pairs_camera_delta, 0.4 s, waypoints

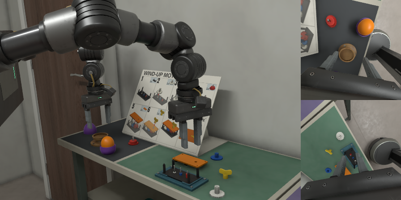R 112 117 889, 6 97 23, -90 15 -40, 30. L -204 91 1280, 6 97 23, -76 20 -63, 75. Camera 1271, -6 -97 -23

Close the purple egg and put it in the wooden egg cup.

R: position x=+0 y=+0 z=+0 | L: position x=-68 y=-6 z=+157 rotation rx=+0.2 ry=-0.2 rz=+0.4 grip=-1
